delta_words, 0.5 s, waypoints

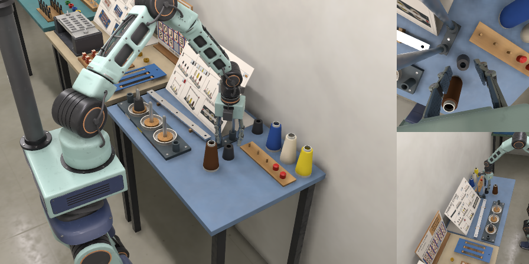R 110 1064 1325, 2 100 8, 98 0 -22, 60. Base. Camera 1151, 0 62 79, 100 0 0

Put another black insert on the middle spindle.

R left 1 down 41 B500500500
